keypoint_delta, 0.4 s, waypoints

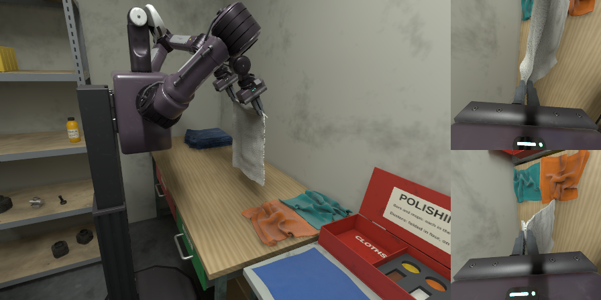R 149 176 953, 47 85 23, -76 52 -38, 5. L 48 153 1159, 47 85 24, -76 53 -38, 4. Base. Camera 1441, 1 34 94, 100 -3 0

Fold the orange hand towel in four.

R496499504498502497506497501 L496500504505497501498501497 B474595504
